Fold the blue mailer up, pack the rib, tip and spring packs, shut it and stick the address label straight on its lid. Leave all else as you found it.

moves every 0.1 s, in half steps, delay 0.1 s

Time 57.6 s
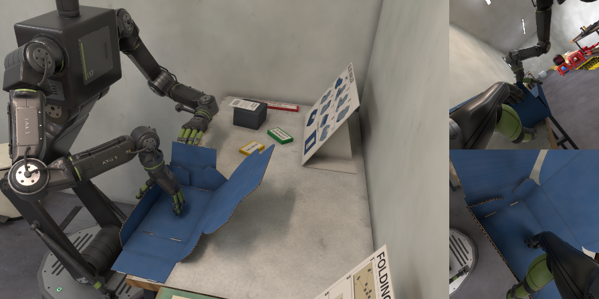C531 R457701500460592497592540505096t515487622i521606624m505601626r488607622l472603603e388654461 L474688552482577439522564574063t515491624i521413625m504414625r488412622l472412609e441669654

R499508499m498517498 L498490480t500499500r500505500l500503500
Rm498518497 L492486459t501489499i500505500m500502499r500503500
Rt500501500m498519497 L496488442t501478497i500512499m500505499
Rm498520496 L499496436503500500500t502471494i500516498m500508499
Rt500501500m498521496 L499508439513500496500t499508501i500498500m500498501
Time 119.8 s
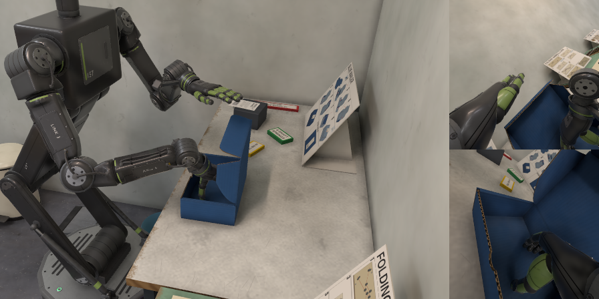C531 R498706518498600498585502553072t515503624i521590625m504590625r488591621l473592608e407668489 L499647535545577455446564554030t555396574i526357596m504347602r482355598l461379588e447672628

Lt501500500i500500501
Lt515512507i498506508m500513511r500504504
Rm499508502 Lt523538524i493519518m499556524r501529519l501510508
Lt509568541i491528522m500596501r505579515l508549516
Lt471588544i492527518m502590465r507597476l516576492
Lt441582527i495521511m504553450r506570452l515567464
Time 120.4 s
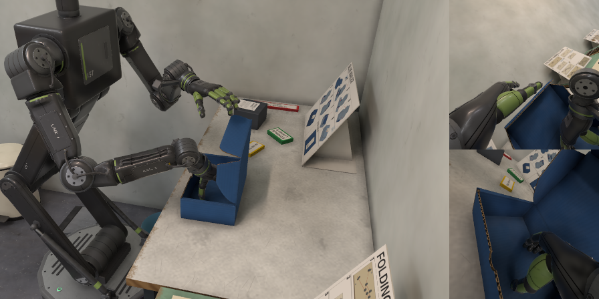C531 R498706518498600498585502553072t515503624i521590625m504590625r488591621l473592608e407668489 L499647535545577455446564554027t575444606i519378616m503426619r486411619l464411606e447672628

Lt449551509m502515467r503527457l517529455
Lt471526498l506504475
Rm500509502 Lt489509497r500501493l501500493
R494514500t500509500i500492500m500495501r500491500l500492501 L502500514t495491500i500508502m500500499l501500498
R494494500t500513500i500488500m500489500r500488500l500488501 L508500554i500511502r500500497
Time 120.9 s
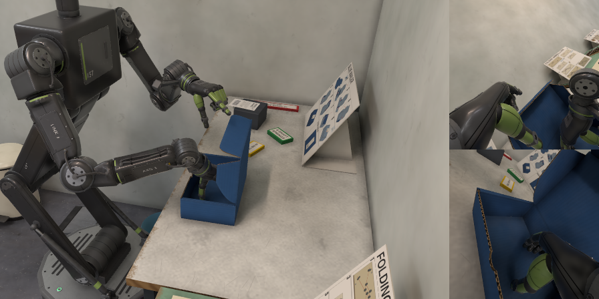C531 R498706518498600498585502553072t515504624i521590625m504590625r488591621l473592608e407668489 L499647535545577455446564554072t517512623i515394624m506456575r490460568l479461561e447672628

R496474501t500512500i500488500r500488500l500489500 L514500593t499486501i500513501l500500499
R497454503t500511500i500488500m500488499r500488500 L513498610i500512500
R496444504t500510500i500488500m500488500r500488500l499492499 L511496611t500495500i500511499e484470620
R493446501t500509500i500488500m500488500r500488500l499488500 L514500606497496500500t500490498i499500500e476464613
R492448500t500509500i500495500m500489500r500495500 L522506602496488501500t501481497i501508501m500500498r500499498l500500499
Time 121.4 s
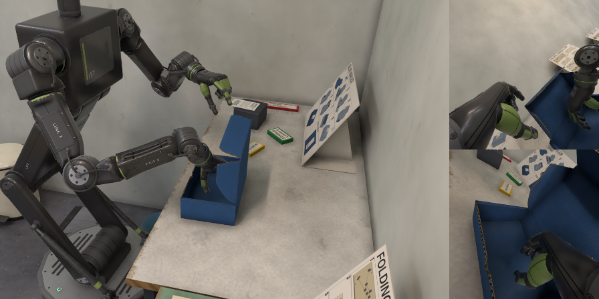C531 R498697518496600497585505553035t515522624i521571625m504573625r488571621l473575609e409667488 L503647561546577455445564554044t515494626i515414625m506456574r490460567l479461560e444668652

R487452501t500503500i500496500m500495500r500496500l500495500 L529514595496478504500t500501499i500503500m500501500r500499500l501500500
R476456503t500503500i500498500m500497500l500498500 L535518587494470505500t500498500i500506500
R464464505t500508498i500494499m500497499 L538520581493466507500t500506500i500500499m500500501r500500501
R459470505500498500500t500501500i500499500m500499500 L538522579491464505500i500499500
R453476502t500507498i500496499m500498499 L538524579490462507500t500502500
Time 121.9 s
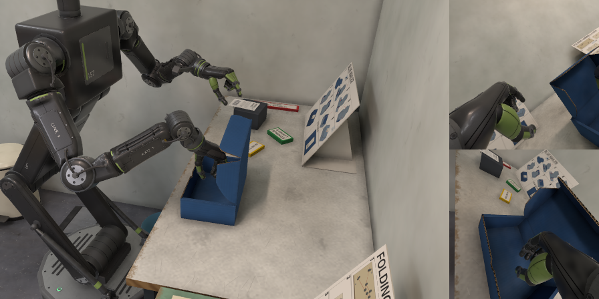C531 R492686519496600497585505553018t515531624i521563625m504564625r488565621l472567609e409665485 L512652585552576461432565535035t515488624i515418625m506457574r490460566l479461560e432665668

R452482495501498499500t500498501i500502501m500500501 L537524577490462507500
R457486482503498497500i500501500 L538522576493464507500
R463486468504498496500e464504481 L540522577493464507500
R471488459503498495500i500501500 L540522577491462505500
R475490455503496495500 L538522576490462507500
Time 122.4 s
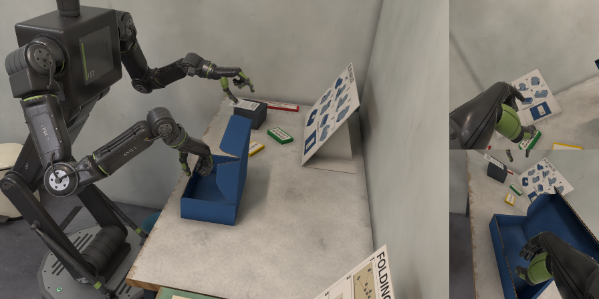C531 R482682514499600499584502554019t515530624i521564625m504564626r488565621l472567609e400667480 L523658607559576473422562505038t515489624i515417626m506456574r490460566l479461560e422670664

R481492452503496495500 L538522576490464507500
R483492451503498495500 L538520576493464507500e504514469
R483492451505498493500 L540522577493462507500e512512468
R481492452505496493500 L538520576491464505500
R481494452503496495500 L538520576490464507500
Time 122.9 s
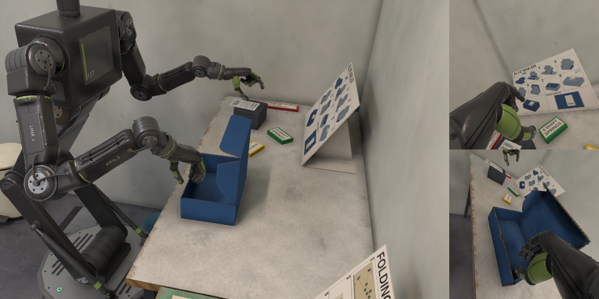C531 R477680501505600503582494557020t515529624i521564625m504564626r488565621l472567609e391665473 L534664628561578486422556473038t515489624i515417626m506456574r490460566l479461560e421675656

R484492450503498495500 L540520577490464507500
R487492450505498493500 L540520577491462505500
R491492451505496493500 L538520576493464507500
R494492449503496495500 L540520577493464507500
R497492449503498495500 L541520579491464505500e549490477
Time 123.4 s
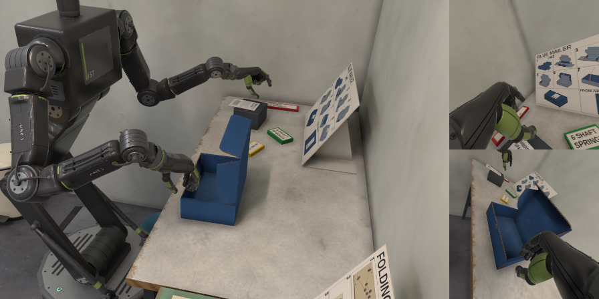C531 R474678488510599508580487559020t515529624i521564625m504564626r488565621l472567609e383663468 L545671649558581499433548444038t515489624i515417626m506456574r490460566l479461560e429676646

R501494450503498495500 L540520577491464505500e553484482
R504494451505496493500 L541518579490462507500e559478482
R506492449505496493500 L540520577490464507500
R507492448503498495500e512494495 L540520577491464505500
R507492451503498495500 L540518577493464507500
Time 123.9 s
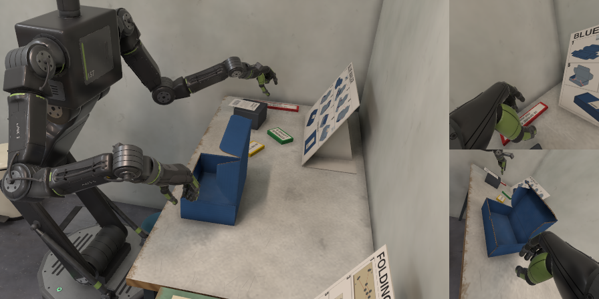C531 R476677475515598512577480560020t515529624i521564625m504564626r488565621l472567609e382660465 L555677671552585510453538420038t515489624i515417626m506456574r490460566l479461560e444672641

R508492452503498495500 L543518577493464507500
R506492449503498495500 L543518577491464505500
R505494455503498495500 L537516569491468505500
R503496476 L519506539
L504498513500494500500
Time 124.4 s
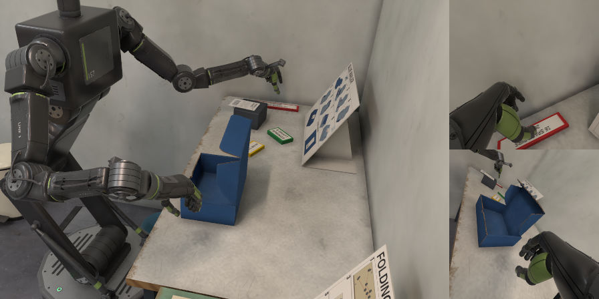C531 R478676462520597516575474561020t515529624i521564625m504564626r488565621l472567609e386657463 L566683690543589518478529407038t515489624i515417626m506456574r490460566l479461560e464657640

R496498501500500500500
hold
hold
hold
R497498500 L496496501
hold
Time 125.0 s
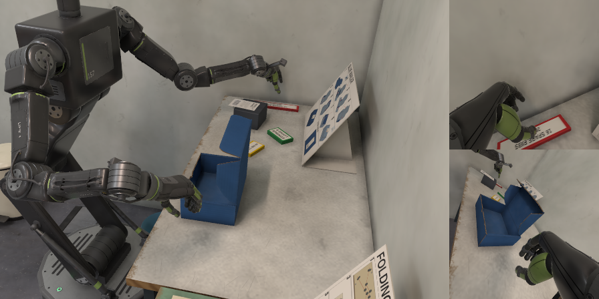C531 R478675462520597516575474561020t515529624i521564625m504564626r488565621l472567609e386657463 L566683691543589518479529407038t515489624i515417626m506456574r490460566l479461560e465656641

hold
hold
hold
R499504501e503506500 L499504499e501504501
R499518501e503520500 L497518500e501518501
R497536500e501536501 L496536501e501534501
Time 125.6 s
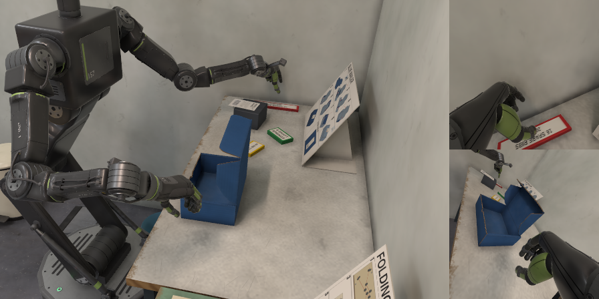C531 R478676462520597516575474561020t515529624i521564625m504564626r488565621l472567609e386657463 L566683691543588518479530407038t515489624i515417626m506456574r490460566l479461560e465656641

R497548500e501544501 L497546500e501540501
R499546501e501544501 L500546500e503540500
R499544501e501542501 L499542501e503540500
R499538501e503540500 L497538500e501540499
R499534501e503540500 L497534500e501538499
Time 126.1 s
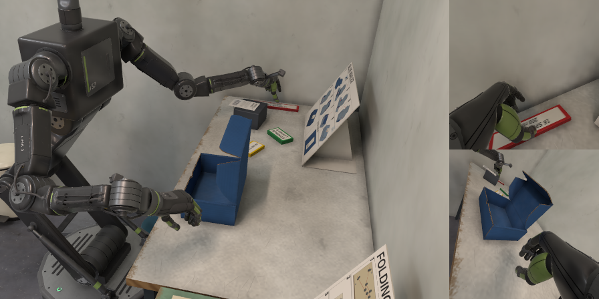C531 R478688462520597516575474561020t515529624i521564625m504564626r488565621l472567609e386668463 L565695691543589518479529407038t515489624i515417626m506456574r490460566l479461560e465667641

R497522500e504536496 L499524499e503536500
R499508499 Le503520500
L499498501
hold
hold
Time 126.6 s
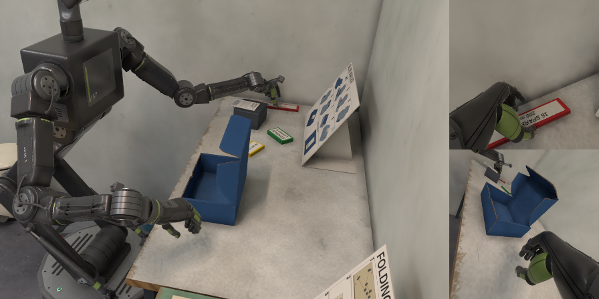C531 R478693462520597516575474561020t515529624i521564625m504564626r488565621l472567609e386675463 L565700691543588518479530407038t515489624i515417626m506456574r490460566l479461560e465674641

hold
L496504504484500503500
L494510511470500508500
L494516514464500508500
L495520512466500507500
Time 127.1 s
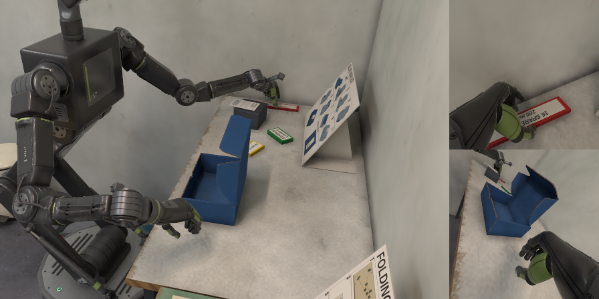C531 R478693462520597516575474561020t515529624i521564625m504564626r488565621l472567609e386675463 L565702691540591509479519404038t515489624i515417626m506456574r490460566l479461560e466672642

L495526507476500506500
L496526504489500502500
L496518501496500501500
hold
L499516499t498499500
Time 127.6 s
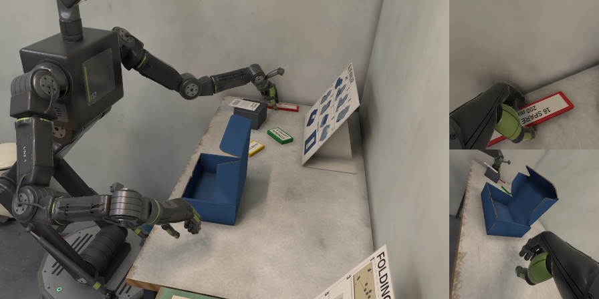C531 R478693462520597516575474561020t515529624i521564625m504564626r488565621l472567609e386675463 L564706693538592492478500402038t516490624i516417626m506456574r490460566l479461560e469667645

hold
Li499500500
Lt498493500i499506500
R500498503 Lt499488500i500512500
Li500512500
Lt499501500i500512500
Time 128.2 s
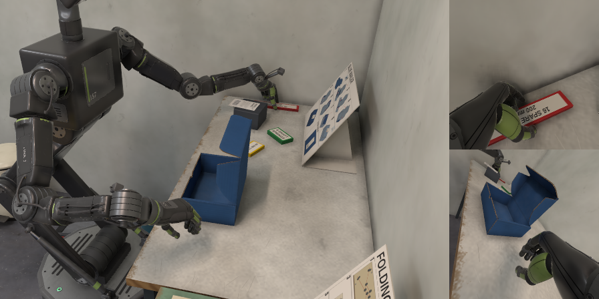C531 R478693462520597516575474561020t515529624i521564625m504564626r488565621l472567609e386675463 L564706693537592492478500402033t516486625i515421626m506456574r490460566l479461560e469667645

Lt499501500i500506500
Lt499488498i501514497m500500498r500500498l500500499
Lt501473494i503525493m500500497r500500497l500500497
Lt502464490i504533488m500500497
Lm500500497r500500497l501500497
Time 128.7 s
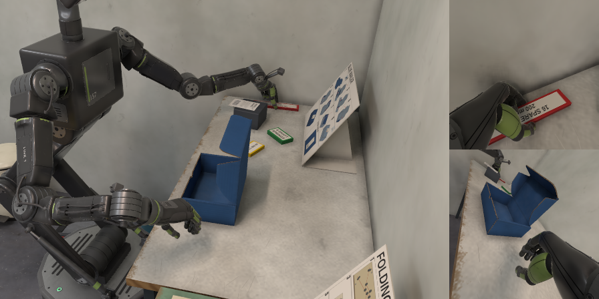C531 R478693462520597516575474561020t515529624i521564625m504564626r488565621l472567609e386675463 L564706693537592492478500402026t517483624i516429625m506456572r490460564l479461558e469667645

Lt501465490i503532489m500500497r500500497l501500497
Lm500500497
Lm500500497r500500497l500500498
Lm500500497l500500498
hold
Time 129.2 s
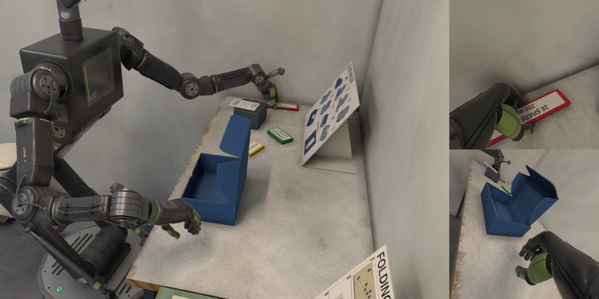C531 R478693462520597516575474561020t515529624i521564625m504564626r488565621l472567609e386675463 L564706693538592492478500402025t516483624i514429625m506456568r490460560l479461554e469667645

Lm500500497r500499497l500499498
hold
hold
Lm500499498r499499499l500499499
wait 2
R500492503 L496512498r500498499l500499499
R500480503e499482499 L496500498e499488499
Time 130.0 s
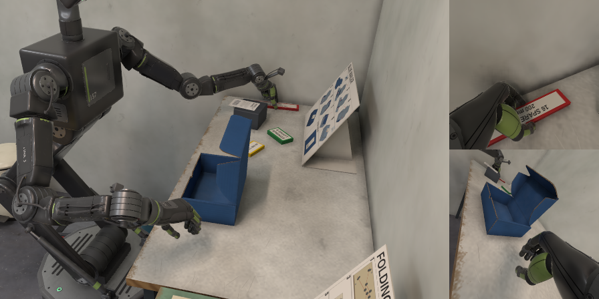C531 R478693462520597516575474561020t515529624i521564625m504564626r488565621l472567609e386675463 L564706693537592492478500402025t517483624i515429625m506455563r490458557l478459551e469667645

R500464503e499466499 L496480498e499470499
R499450501e501456499 L497456500e499458499
R496446501e501454499 L499442501t502469491i505529490e500456500
R496452498e501456499 L497448500t501472493i504526492e500456500
R496458498e503458500 L497452500t502470492i504528491e500458500
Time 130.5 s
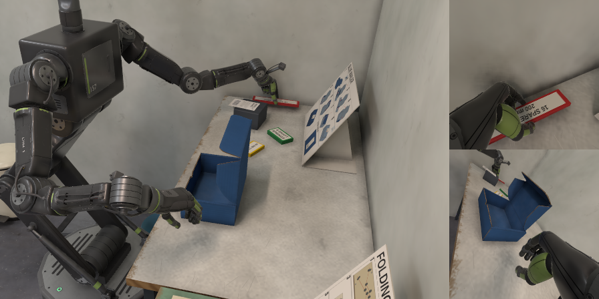C531 R478684462520597516575475561020t515529624i521564625m504564626r488565621l472567609e386666462 L564699692536593491478499402025t515482624i515429625m506455563r490457556l478458551e469659645

R497462500e501460501 L497458500t503467491i503531489e500458500
R499470501e501464504 L497470500t504466490i504532488e500460500
Re501480504
hold
L497498500
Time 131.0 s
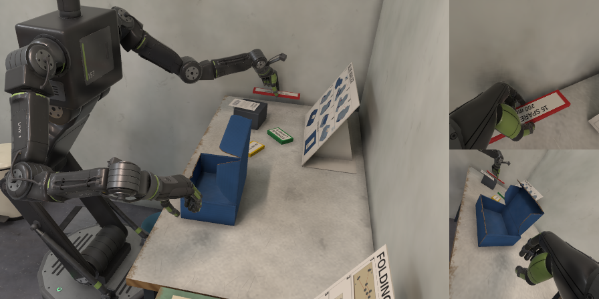C531 R478675462520597516575474561020t515529624i521564625m504564626r488565621l472567609e386657463 L564690693537593491478500402025t515482624i514429625m506455563r490457556l478458551e469650645

hold
hold
L497480497516500497500
L496464493532502493500
L488460481537504491500
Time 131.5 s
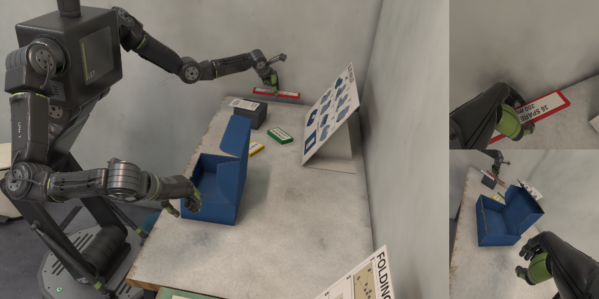C531 R478676462520597516575474561020t515529624i521564625m504564626r488565621l472567609e386657463 L564689693537593496478504402025t515482624i514429625m506455563r490457556l478458551e468651644

L479462468534508490500
L462476443523514493500
L448486421510522496500
L440494409504526499500
L440496409500528500500
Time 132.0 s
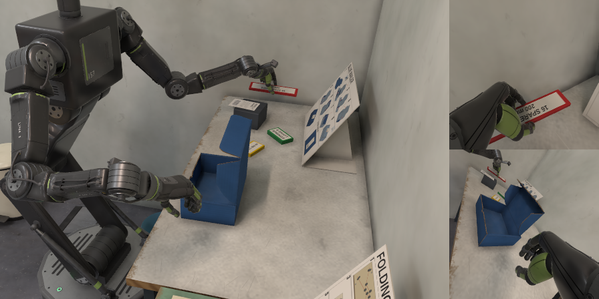C531 R478676462520597516575474561020t515529624i521564625m504564626r488565621l472567609e386657463 L557682681544589513469529409025t515482624i515429625m506455563r490457556l478458551e455666638

L440500409499528501500e430542485
L441498408500528500500e432536494
L441498408500526500500e434528514
L442500409499528501500e438520515
L442500409499528501500e443516508
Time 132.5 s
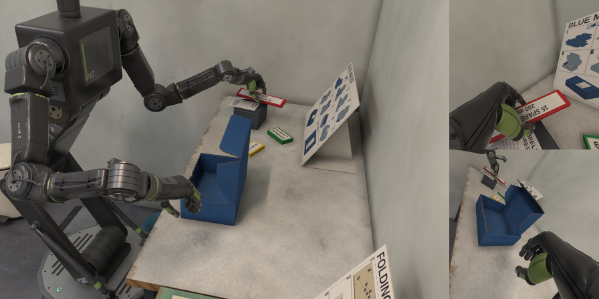C531 R478676462520597516575474561020t515529624i521564625m504564626r488565621l472567609e386657463 L542682656547588503448530420025t515482624i515429625m506455563r490457556l478458551e435677636

L442500409499528501500e446510521
L442500409499528501500e451508523
L442500409499528501500e454508509
R499498501 L443498406499528501500e457508501
L444498408499528501500e465502512
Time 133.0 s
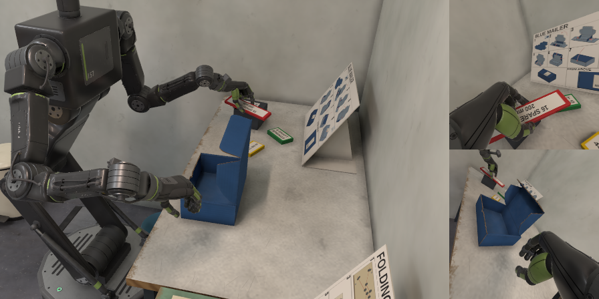C531 R478676462520597516575474561020t515529624i521564625m504564626r488565621l472567609e386657463 L527682631545589491430529435025t515482624i515429625m506455563r490457556l478458551e421680639

L442498409499528501500e472500520
L442500412499528501500e472502511
L444500411499526501500e472504496
L444498408500526500500e478502493
L444498408500528500500e488500505
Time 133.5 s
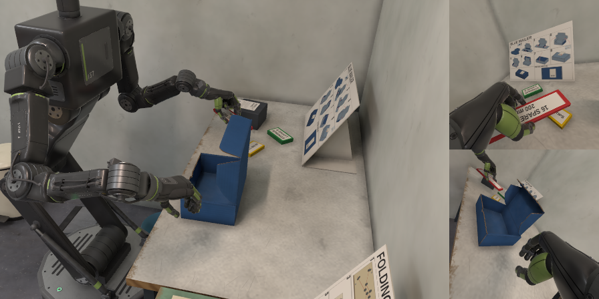C531 R478676462520597516575474561020t515529624i521564625m504564626r488565621l472567609e386657463 L511682605541589480416529455025t515482624i515429625m506455563r490457556l478458551e412681640

L445500409499528501500e500500508
L451500407499526501500e503502492
L460498404497526500500e518502487
L469498399499526501500e533502483
L476498398500526500500e552498480
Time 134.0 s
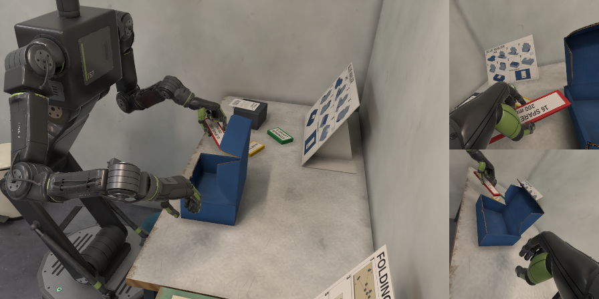C531 R478676462520597516575474561020t515529624i521564625m504564626r488565621l472567609e386657463 L498682579535589470407528476025t515482624i515429625m506455563r490457556l478458551e412681639

L477498394500526500500e559496476
L479500395499526501500e566492475
L480498397499524501500e570488470
L480496397497524500500e580480469
L479498395497526500500e572480460
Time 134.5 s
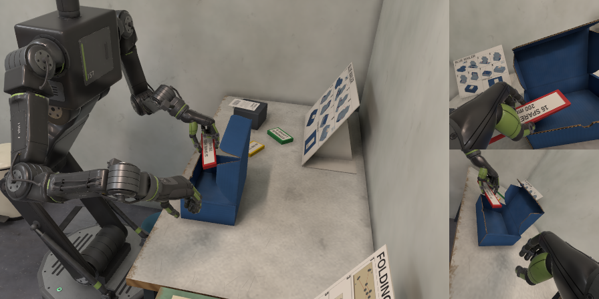C531 R478676462520597516575474561020t515529624i521564625m504564626r488565621l472567609e386657463 L492683550527589464404528498025t515482624i515429625m506455563r490457556l478458551e428680632

L485502400499526501500e550484447
L506512411500520506500e537484442
L531524429501514513500
L548542457502508520500
L552554483503504524500
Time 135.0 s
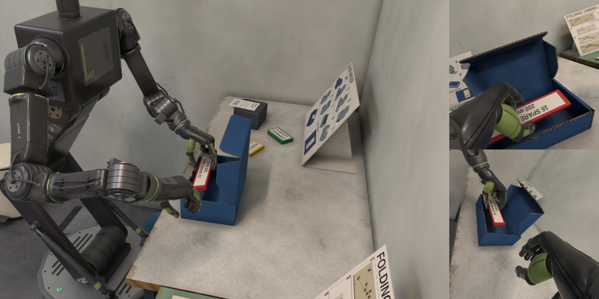C531 R478676462520597516575474561020t515529624i521564625m504564626r488565621l472567609e386657463 L492686525515590460404524517025t515482624i515429625m506455563r490457556l478458551e442675619

L537562496504502526500
L520564501504500526500
L505554503503498519500
L501538504501500510500
L500518503
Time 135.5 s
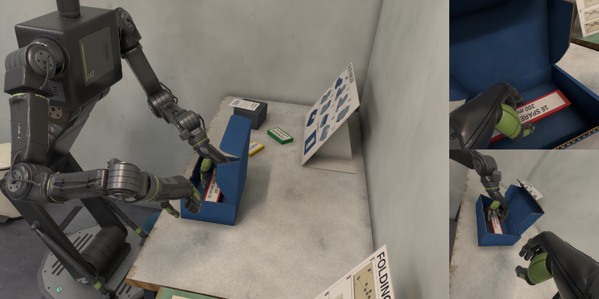C531 R478676462520597516575474561020t515529624i521564625m504564626r488565621l472567609e386657463 L499702522495593463402502519025t515482624i515429625m506455563r490457556l478458551e446672614

hold
L500498503500498500500
hold
hold
hold
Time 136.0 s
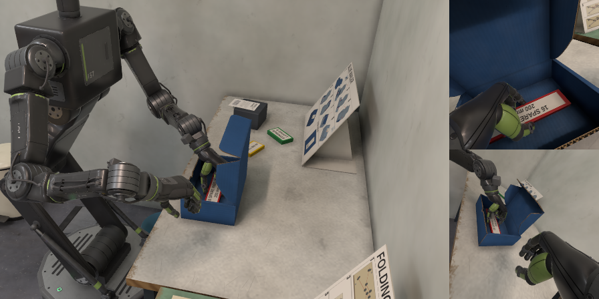C531 R478676462520597516575474561020t515529624i521564625m504564626r488565621l472567609e386657463 L499705522493593463402500518025t515482624i515429625m506455563r490457556l478458551e445673614

hold
hold
L498496504
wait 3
L500494503t502482496i503517496
Lt501500500i500501500
L499494501t500502500i500498500
L499492501t500504500i500496500
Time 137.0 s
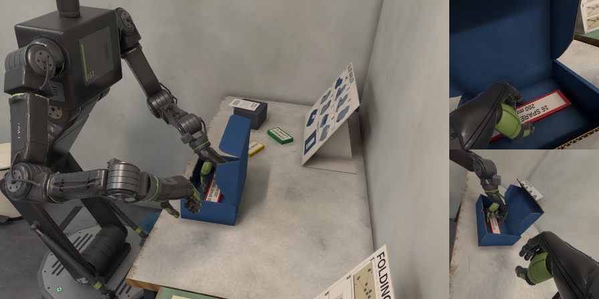C531 R478676462520597516575474561020t515529624i521564625m504564626r488565621l472567609e386657463 L499705522494593463402500518026t516483624i515428625m506455563r490457556l478458551e445673614

L497472503497500494500t500508500i500490500m500501503r500501502l500501501
L496448504497500484500i500490500m500501507r500500504l501503503e505498509
L494426505496500474500t500503500i500494500m500502507r500501505l500501504
L494416503493500468500m500500506r500503505l501502504
L494444503494500478500m500500505r500503504l501501506
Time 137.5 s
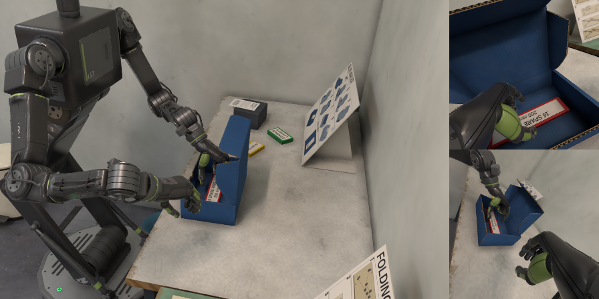C531 R478676462520597516575474561020t515529624i521564625m504564626r488565621l472567609e386657463 L499695522504592461402512518039t516491624i515417625m506457569r490457559l478460553e446673616

Lr500501504l501501504
Lr500500502
Lm500500501r500500502l500500501
Ll500500501
hold
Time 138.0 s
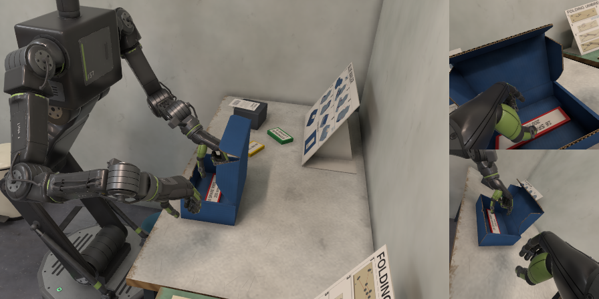C531 R478676462520597516575474561020t515529624i521564625m504564626r488565621l472567609e386657463 L499688522512590459404521518038t516490624i515417625m506457574r490460565l479461559e445673616

Lt499500500i500499500m500500501
Lt499505501i502493501m499499512
Lt499513501i505486501m499489532
Lt500519499i507481499m499460547
Lt501517498i506487499m501441538
Li504491498m501455519
